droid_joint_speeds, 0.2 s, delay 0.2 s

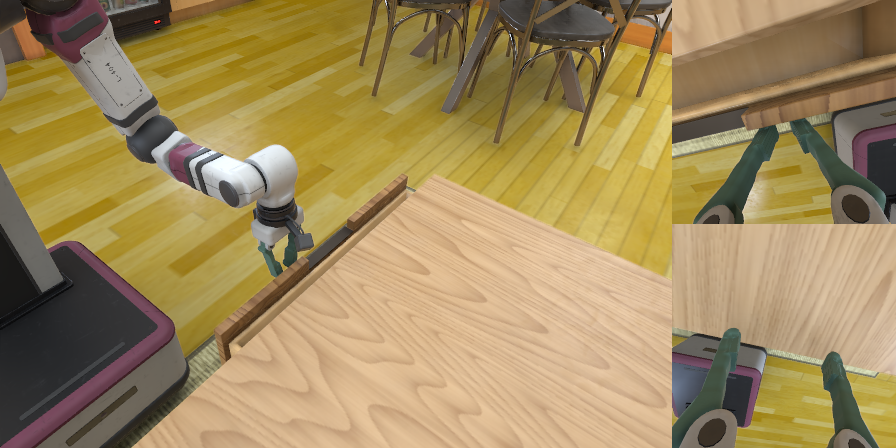R joints 29 -1 83 2 -112 10, 463 -213 203, 0 0 -100, -1 -100 0, 100. L joints 1 17 100 17 -96 3, 350 347 123, 9 0 -100, 1 -100 0, 17. Torso joints 419. Camera 759 -60 751, -44 60 -67, 78 62 5

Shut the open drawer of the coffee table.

[0.00, 0.00, 0.00, 0.00, 0.00, 0.00, 0.00, 0.27, 0.00, -0.36, 0.00, 0.09, -0.02, 0.83, 0.000]
